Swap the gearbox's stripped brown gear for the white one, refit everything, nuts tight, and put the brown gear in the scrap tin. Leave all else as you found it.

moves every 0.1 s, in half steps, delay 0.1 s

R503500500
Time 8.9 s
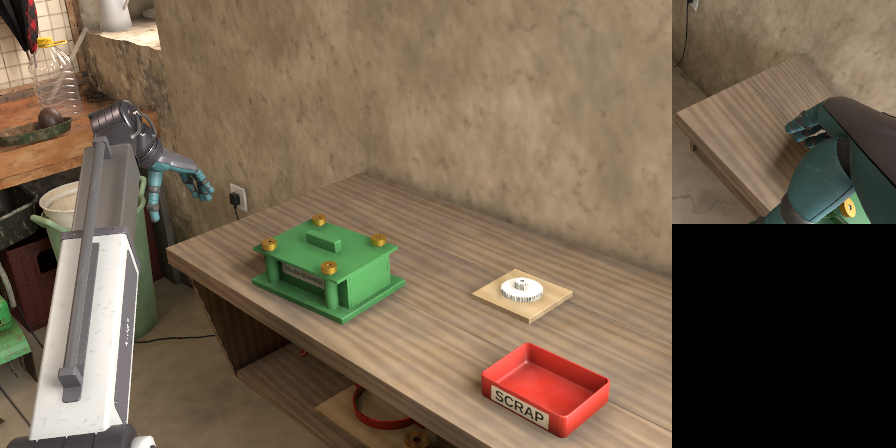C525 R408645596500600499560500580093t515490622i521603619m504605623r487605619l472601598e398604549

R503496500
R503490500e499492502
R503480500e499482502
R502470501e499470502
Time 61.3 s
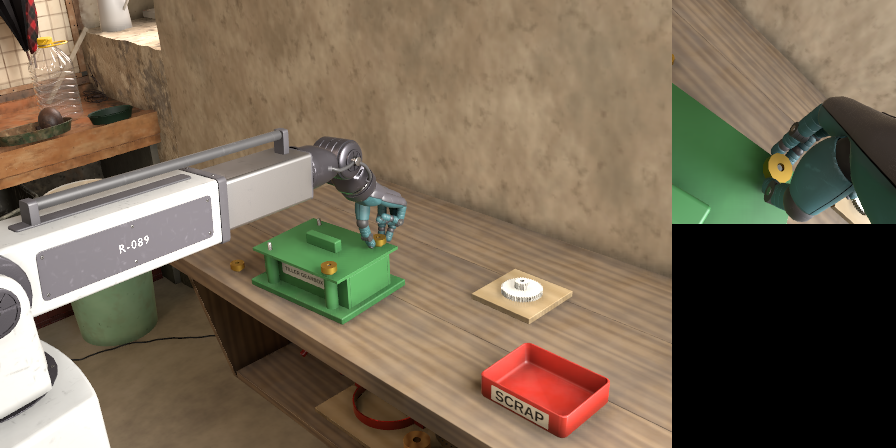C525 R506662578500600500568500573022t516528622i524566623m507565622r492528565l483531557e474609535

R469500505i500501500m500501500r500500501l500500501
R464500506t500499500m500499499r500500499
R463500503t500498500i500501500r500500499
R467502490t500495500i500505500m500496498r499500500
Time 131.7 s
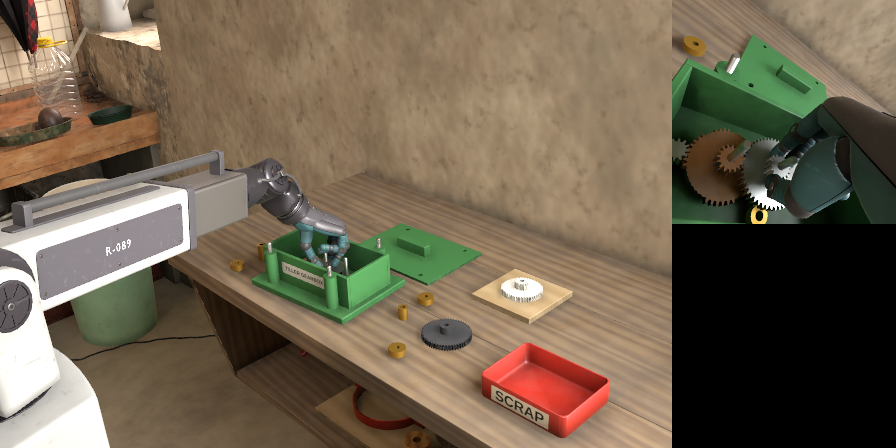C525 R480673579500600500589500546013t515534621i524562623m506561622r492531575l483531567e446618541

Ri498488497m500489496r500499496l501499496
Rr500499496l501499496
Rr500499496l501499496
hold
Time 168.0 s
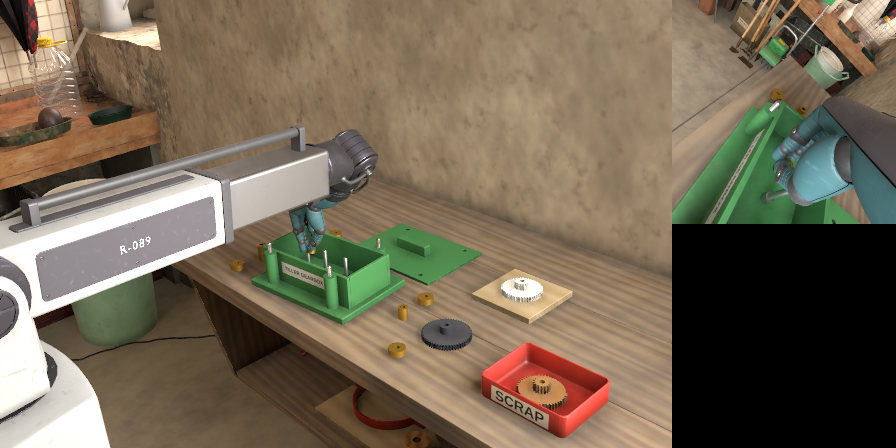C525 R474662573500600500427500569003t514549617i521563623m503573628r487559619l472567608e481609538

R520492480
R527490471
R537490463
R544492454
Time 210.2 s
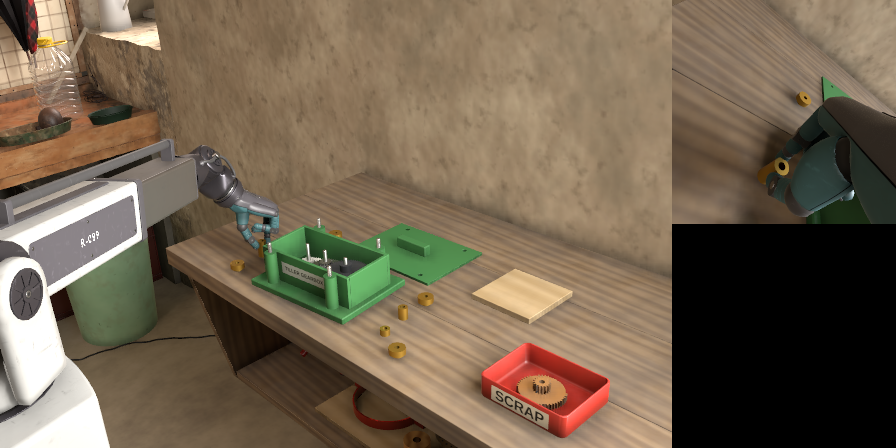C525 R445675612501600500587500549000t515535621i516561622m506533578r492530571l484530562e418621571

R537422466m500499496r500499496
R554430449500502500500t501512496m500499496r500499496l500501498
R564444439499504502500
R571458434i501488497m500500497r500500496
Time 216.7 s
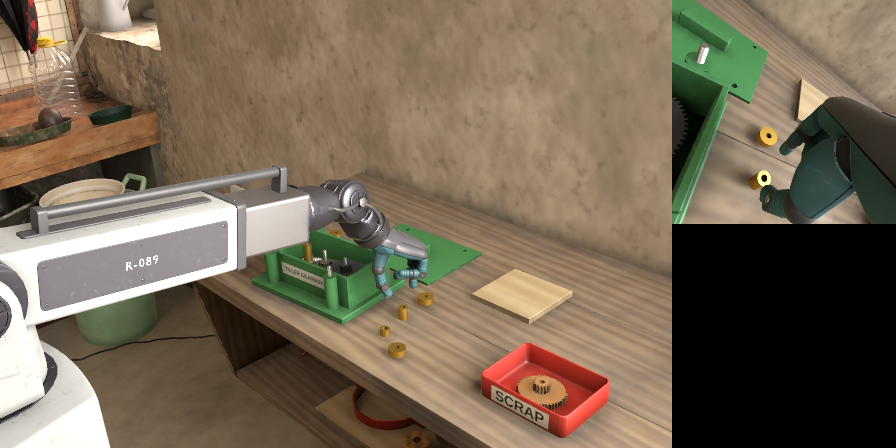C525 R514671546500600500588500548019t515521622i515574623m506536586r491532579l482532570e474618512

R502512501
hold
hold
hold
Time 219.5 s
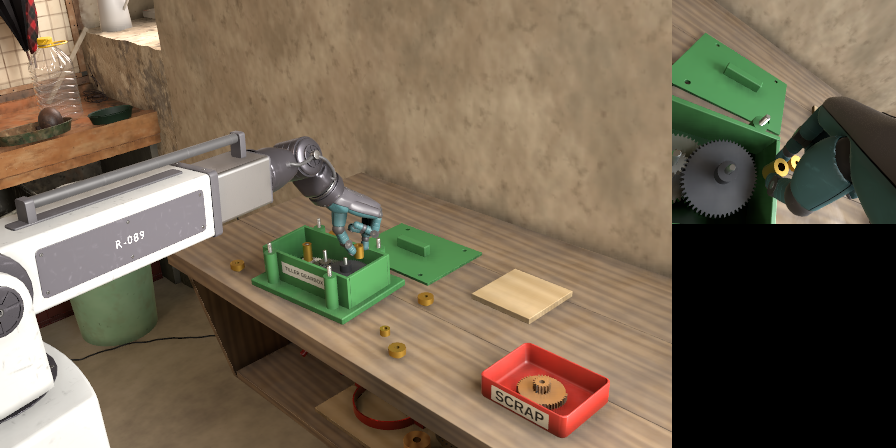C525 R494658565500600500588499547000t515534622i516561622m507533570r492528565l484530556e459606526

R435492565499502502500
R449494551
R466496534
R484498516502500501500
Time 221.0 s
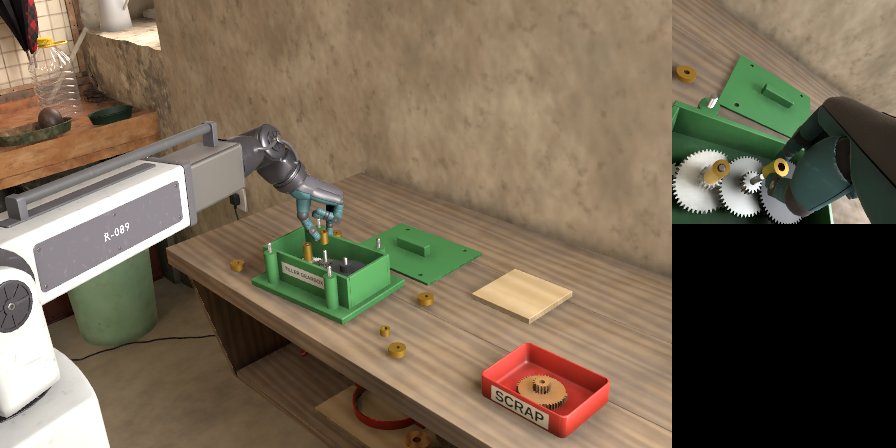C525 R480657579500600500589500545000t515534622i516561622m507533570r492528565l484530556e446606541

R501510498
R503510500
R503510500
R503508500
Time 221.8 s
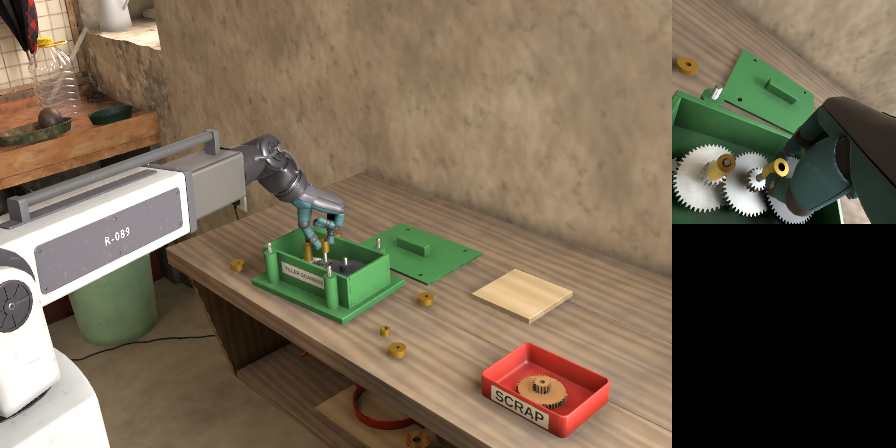C525 R480662579501600499589499545000t515534622i516561622m507533570r492528565l484530556e445609541

R503512500
R503510500
R503510500
R501510498
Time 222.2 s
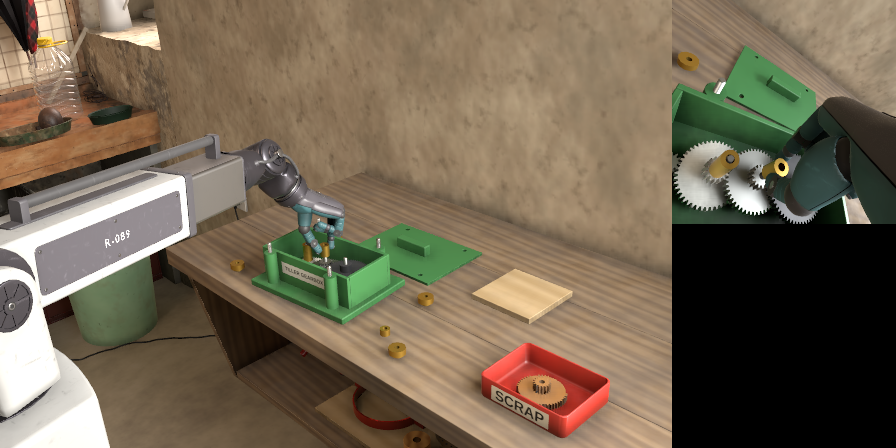C525 R480664578501600499589499545000t515534622i516560622m507533570r492528565l484530556e445611541

R501512498
R502512501
R503510500
R501506498
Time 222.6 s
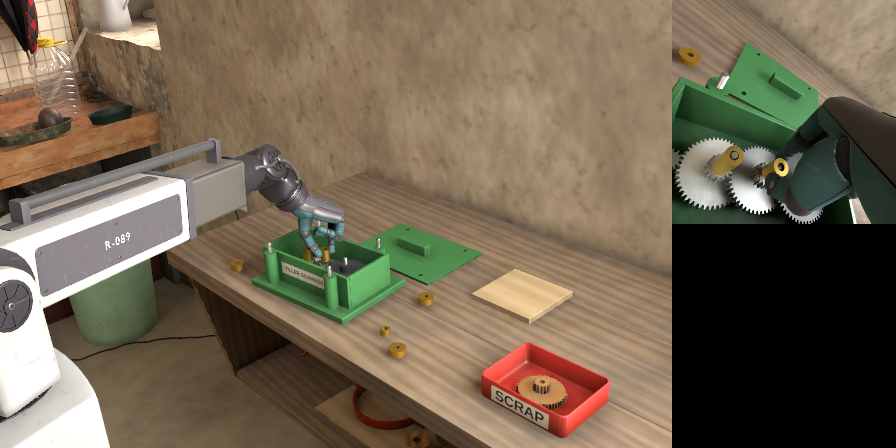C525 R480667579501600499589499545000t516534622i516560622m507533570r492528565l484530556e445613541

hold
hold
R503502500502500501500t501511496i502489497
R503502500503500503500t500504499i500496499r500500499
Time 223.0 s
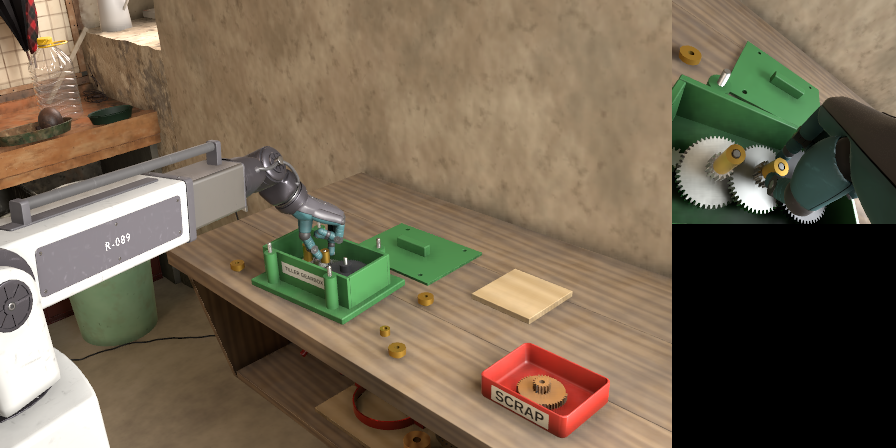C525 R480668578501600499589499545000t516534622i516561622m507533570r492528565l484530556e445614541

Rt500499500i500501500r500500499l500500499
Rr500500499l500500499
Rt500499500i500501500r500500499l500500501
R502496501t500499500i500501500r500500501l500500501
R502476501t500497500i500503500r500500501
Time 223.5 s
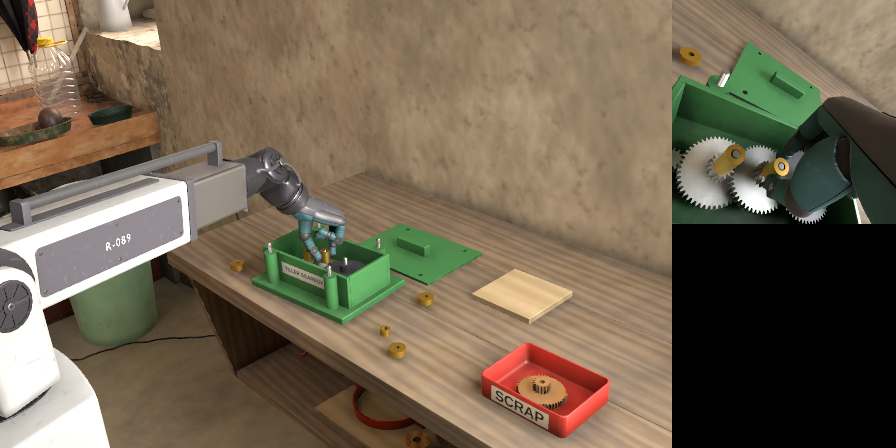C525 R480668578500600500589500545000t516532622i516562622m507533571r492528565l483531555e446614540

R503454497t500491500i500508501m500500504r500500503l500500502
R511444481t500489500i500511501m500501505r500500505l500500509
R524446463500498500500i499509501m500502511r500502508l500500507
R540468434m500501506r500502507l499501510
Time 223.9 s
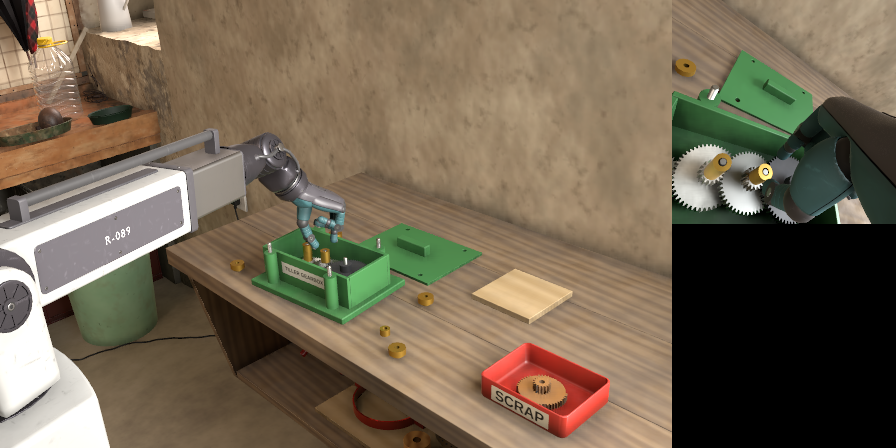C525 R481659577500600500589499545011t516525622i516569623m507533573r492528568l483530558e446607539

R551492412i499501500m500501504r499502505
R556506403499498502500m500501506
R557514402r500501503l500502504
R557520402r500501502l500501502
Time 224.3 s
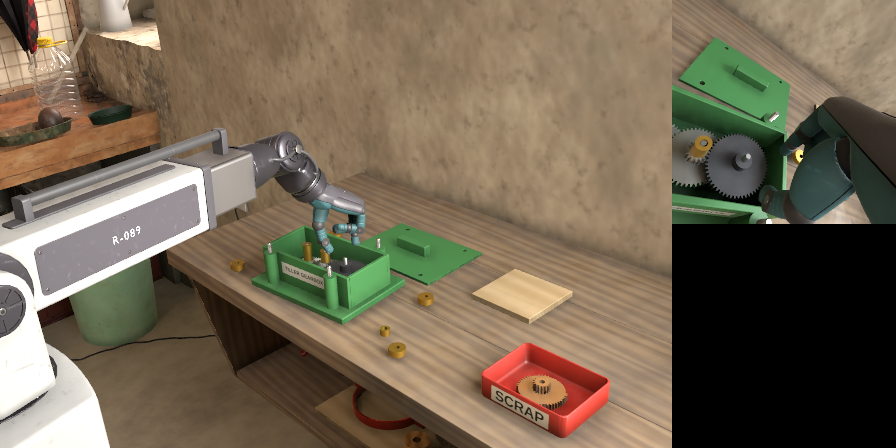C525 R491656559500600500588500547018t516521622i515574623m507534581r491531576l482531567e454604523

R556526403m499501503l500501502
R547548417498498499500t499501500l500500502
R537570434m500501501
R524580463
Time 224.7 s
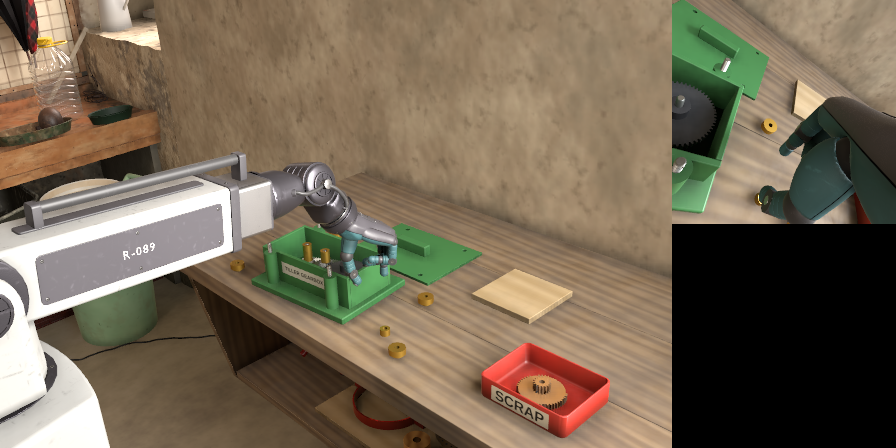C525 R501660541500600500588500548019t516520622i515574623m506535586r491531578l482532569e462609505

R511576483500500500500
R504554495
R500528500
R502510501
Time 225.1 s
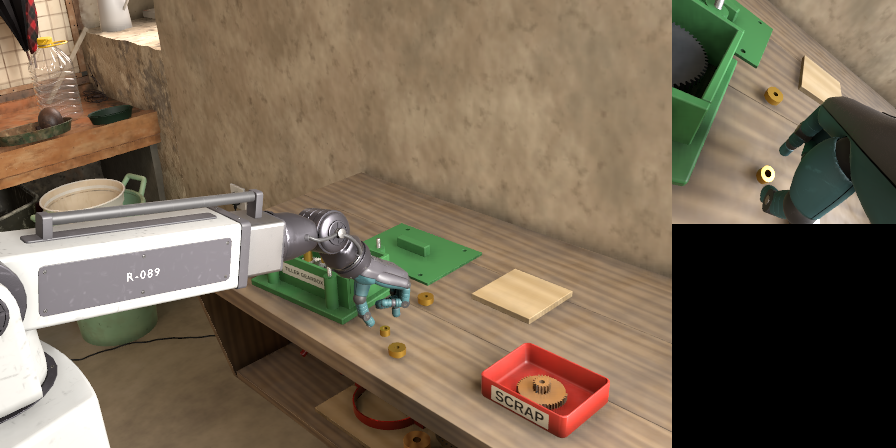C525 R505678533500600500587500548019t515521622i515574623m507536586r491532578l482532570e465622500

R502502501
hold
hold
R502516501t500503500i500494500
R504530501t500507500i500491499
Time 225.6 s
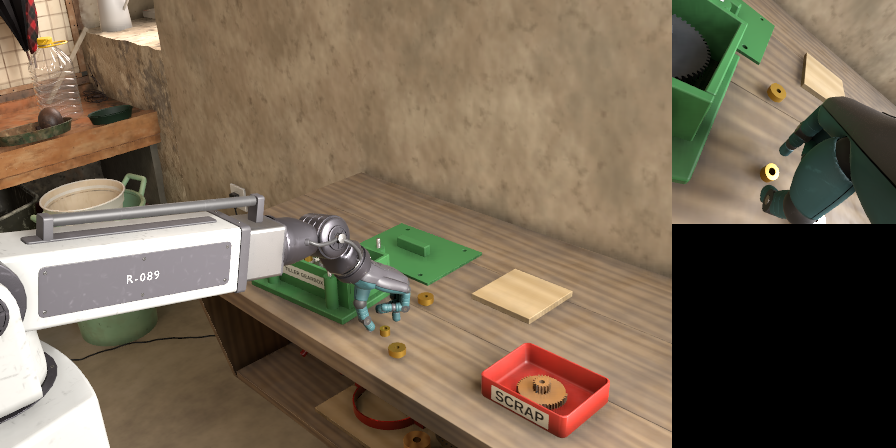C525 R505679533500600500588500548019t515521622i515574623m507536586r491532578l482532571e465623500

R504524501t500510500i501489499
Rt500511500i501489499
R500502500500498500500t500511500
Rt501502499i500501500
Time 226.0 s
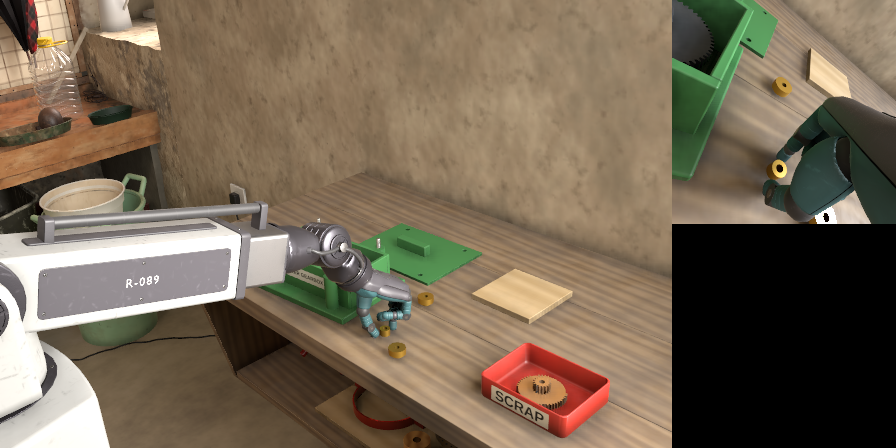C525 R505683533500600500588500548005t515529622i516562622m507536586r491532578l482532571e466626501

Rt501508497i501496499m500499498r500499497l501500498
Rt502513495i502489497m500498496r500499496l502499496
Rt502514495i502487497m500498496
Ri502487496m500498496r500499496l502499496
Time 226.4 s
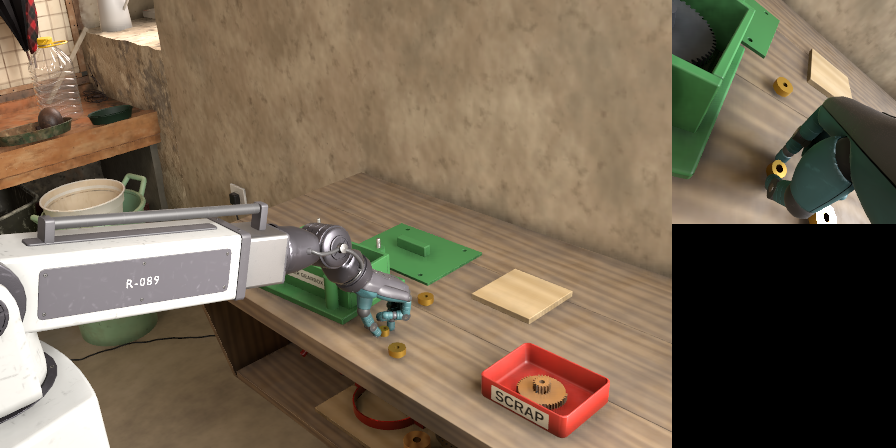C525 R505683533500600500587500549001t515533621i516561622m507536586r491531578l482532569e466626500

Rt502514495i502487496m500498496r500499496l501499496
Rt501515496i502486496m500499496r500499496l501499496
R503498500m500499496r500499496l501499496
R503488500m500499496r500499496l501500497
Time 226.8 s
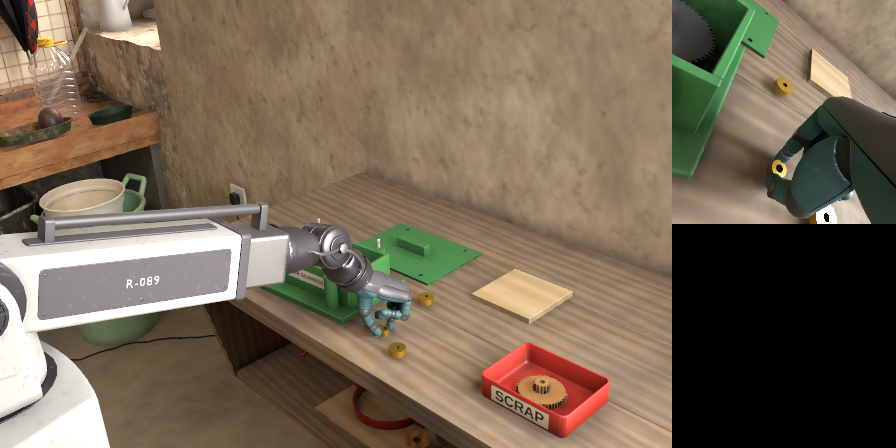C525 R505683533500600500587500549000t515534621i517560622m507533580r492530573l483530563e466626500

R502470501t502514495i502485496m500499496r500499496l501500497
R498442506m500499496r500499496
R494420516500502500500
R485418540t503515494i502487496m500500497r500500496l500501499
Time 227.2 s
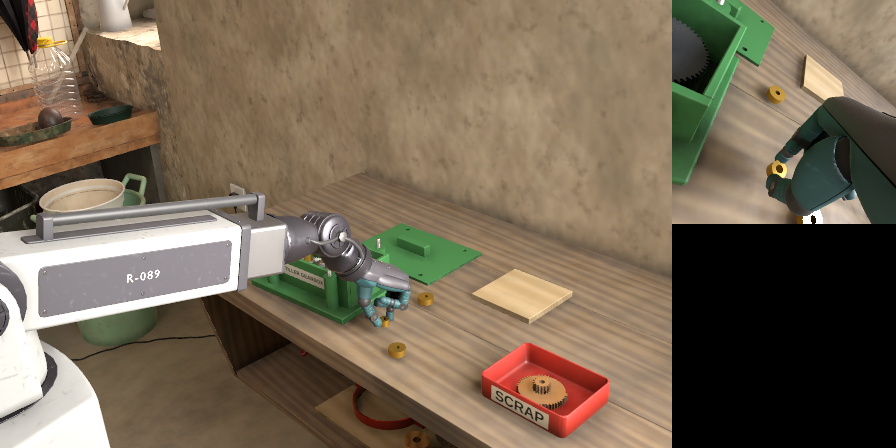C525 R505676534500600500587500549000t514533622i516559622m507532575r492529569l484530559e465620500

R473430566500502500500
R463454587500504500500
R457476600m500501497r500500496l500501499
R457486600500502500500
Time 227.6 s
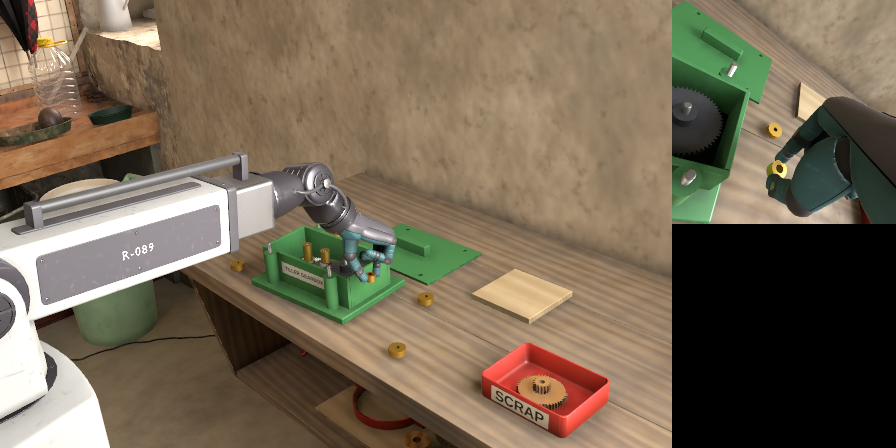C525 R500661547500600500588500547000t514534622i516560622m507532572r492529566l483531558e461608512

R461490593500502500500
R469492574
R481496550
R491498526502500501500
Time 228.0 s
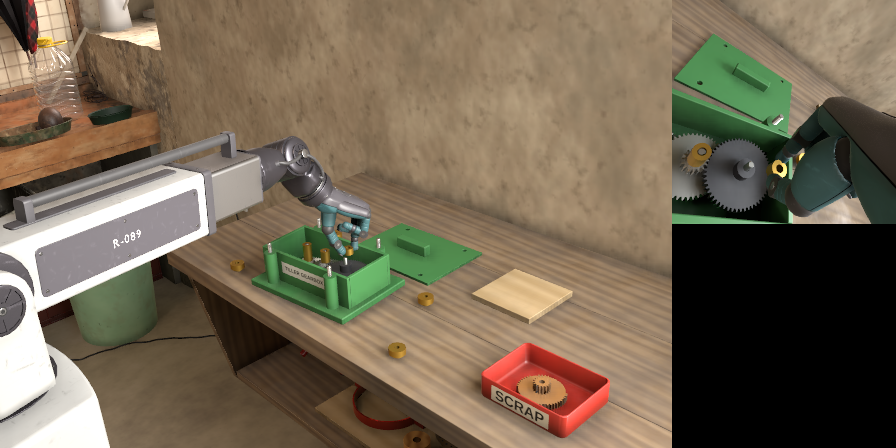C525 R492659565501600499589500545000t514534622i516560622m507533570r492529564l483531556e454606530

hold
hold
hold
hold
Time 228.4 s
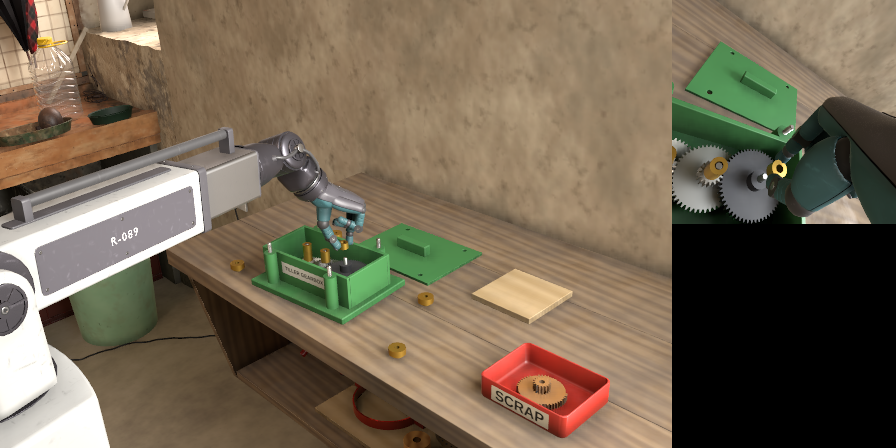C525 R489658570500600500589500545000t514534622i516560622m507533570r492529564l483531556e453606533

hold
R503504500t504515495
R503510500
R503512500502500501500
R501510498
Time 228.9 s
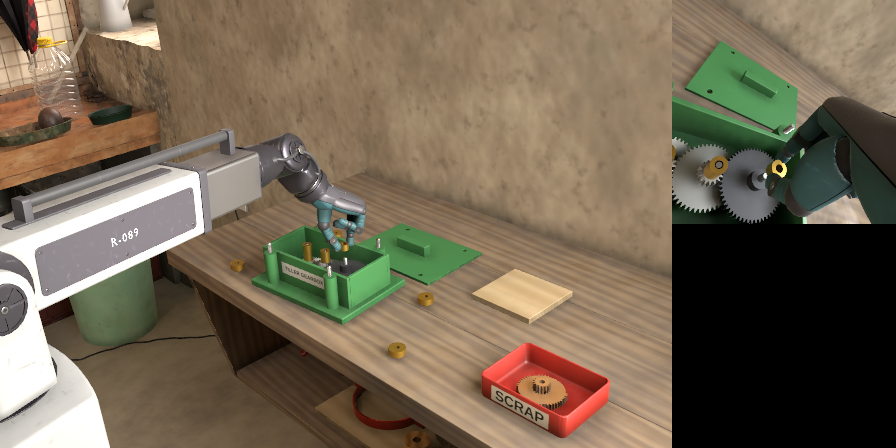C525 R490659570500600500589500545000t515534622i516560622m507533570r492529564l483531556e454607533

R503512497
R504512498502500501500
R503512500
R502510501
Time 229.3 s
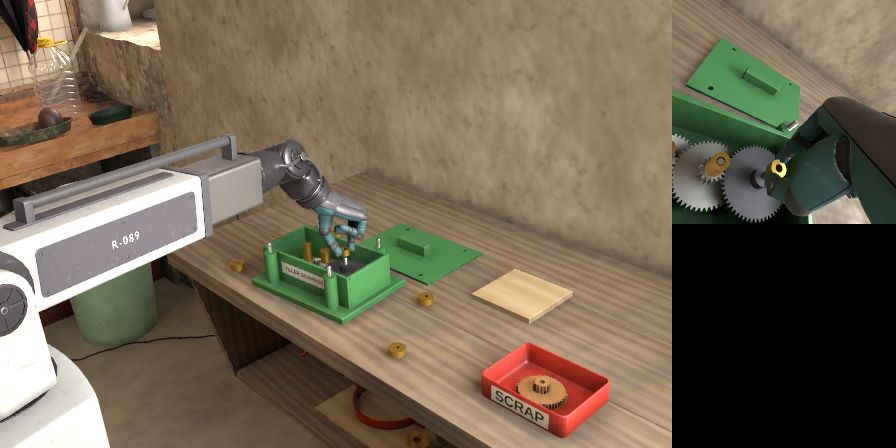C525 R490662569499600501589500545000t516534622i516560622m507533570r492529564l483531556e454609532

R502508501
R501506498
R501506498
R503508500
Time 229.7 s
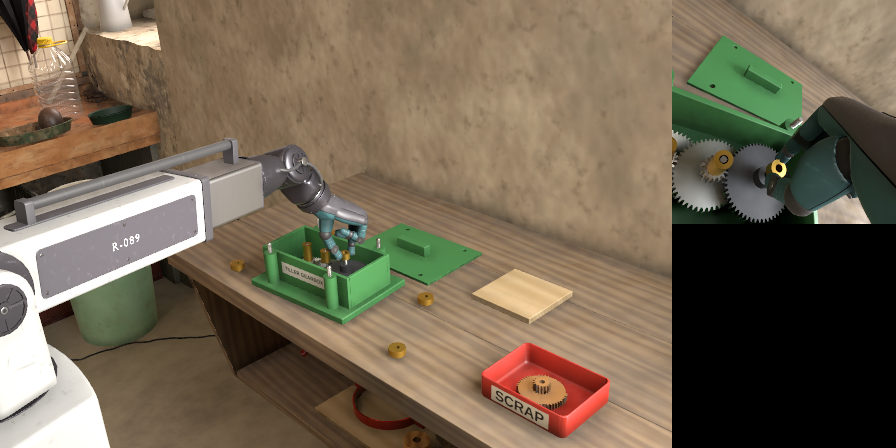C525 R490664569499600501589500545000t516534622i516560622m507533570r492529564l483531556e454611532

R502510501
R500512500
R501512498
R503508500
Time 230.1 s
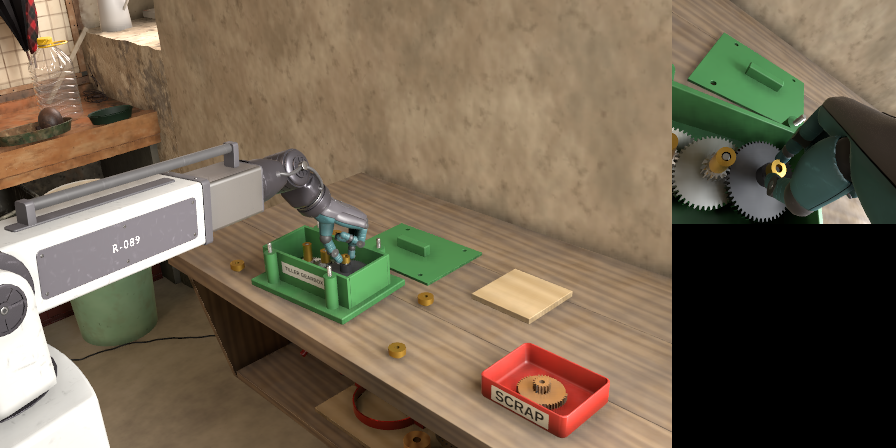C525 R490665569499600501589500545000t516534622i516560622m507533570r492529564l483531556e454612532

hold
Rt501515495
hold
Rt501513496i502488497
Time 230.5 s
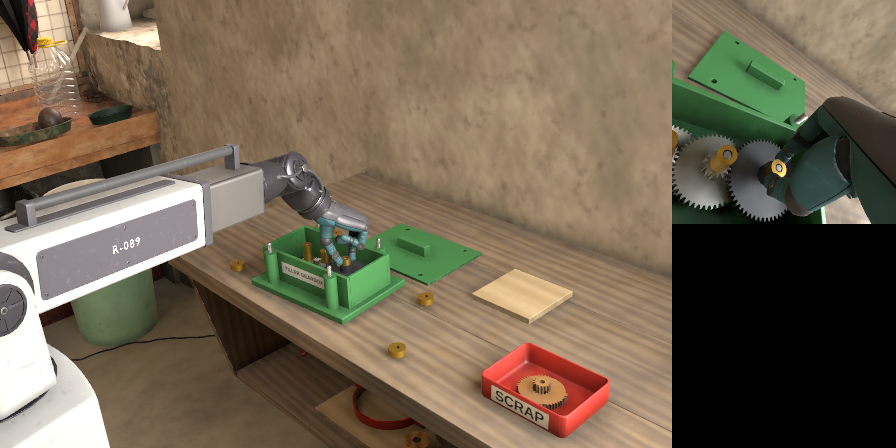C525 R490667569499600501589500545000t516534622i516560622m507533570r492529564l483531556e454613532

Rt501505498i501495499r500500499
R502502501497500497500t501500500i499500500r500500501
Rt501499500i500501500r499500500
Rr500500499
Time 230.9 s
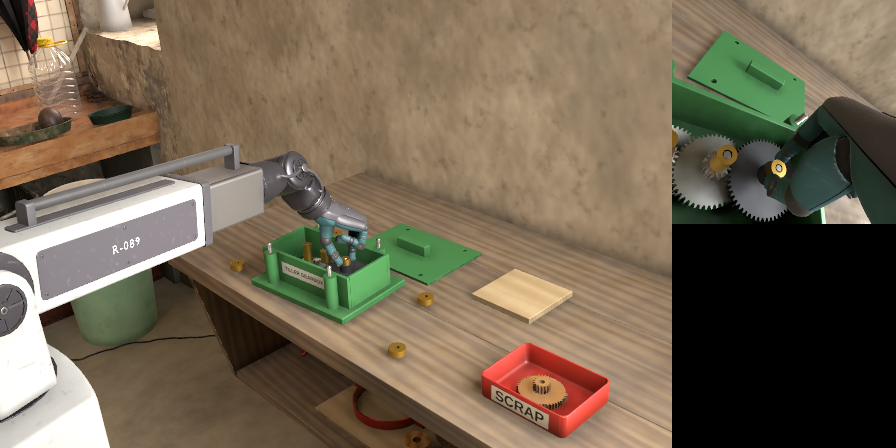C525 R490667569500600501589500545000t516533622i516561622m507533570r492529564l483531556e454613532

Rt500499500i500501500r500500499
Rt500498499i500502500
R501486498t500493500i499507501m500500503r500500503l500500502
R501470498t499491500i499510501m500500507r500501507l499500505
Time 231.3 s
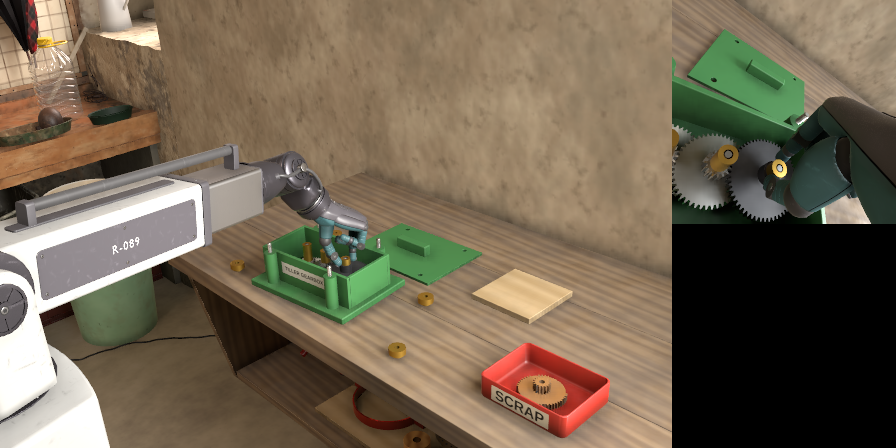C525 R490667569500600500589500545001t516531622i516562622m507533570r492529565l483531556e454613533

R501456498t499491500i499510500m500502512r499501506l500500506
R502450501m500501506r499502509l500500509
R502464501i500503500m500501503r499502507l500501507
Rm500501503r500501503l500501504
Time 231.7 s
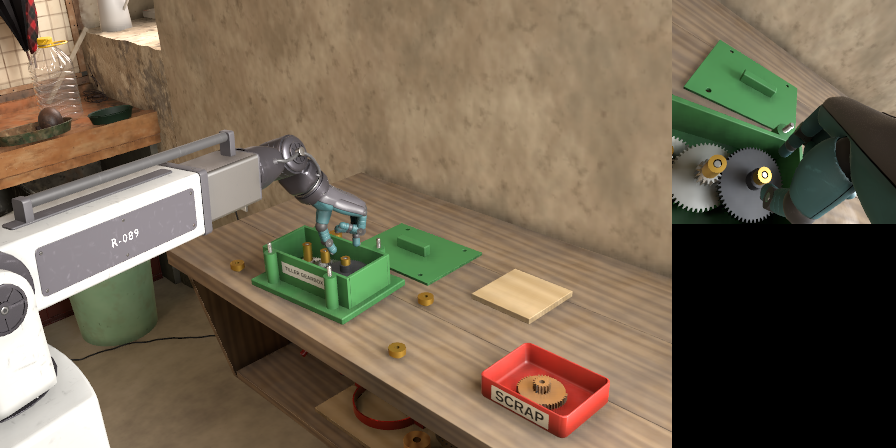C525 R490658569500600500589500545016t515522622i515573623m507534580r492530572l483531563e454606532

Rr500501503l500501502
Rl500501502
Rm499501504
Rt500498501i500503500m499502505l500500503
